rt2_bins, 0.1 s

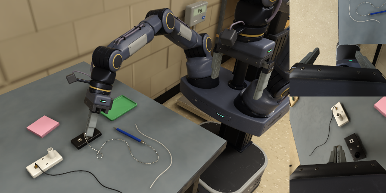R 755 -26 67, 52 21 -83, -20 -91 -36, 3. L 472 244 255, 0 0 -100, 0 -100 0, 110. Camera 971 499 585, -52 -63 -58, -77 64 -1

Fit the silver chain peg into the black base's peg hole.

0 129 121 126 108 125 143 255 128 128 128 128 128 128 0
